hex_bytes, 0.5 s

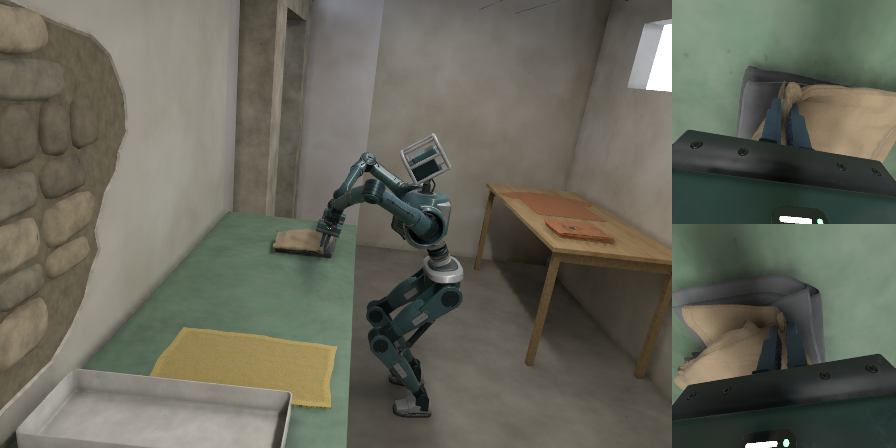R 43 824 2342, -20 98 1, 98 20 -7, 8. L 20 821 2145, -20 98 2, -98 -20 6, 8. Base. Camera 866, 3 31 95, 100 -10 0

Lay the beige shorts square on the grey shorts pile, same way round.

8107DF7C6800800800F4280D8257C880180B803F5E800800800
